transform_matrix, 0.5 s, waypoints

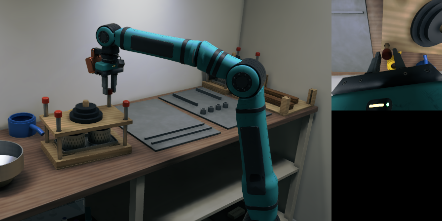R 559 456 211, 0 0 -100, -45 89 0, 33. Base. Camera -971 903 749, 85 -39 -36, -40 -92 6
matrix: -0.893 -0.450 -0.001 0.559 -0.450 0.893 -0.001 0.456 0.001 -0.001 -1.000 0.211; gripper: 0.033
base: 0.000 0.000 0.000

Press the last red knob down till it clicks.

matrix: -0.893 -0.450 0.000 0.559 -0.450 0.893 0.000 0.456 0.000 0.000 -1.000 0.231
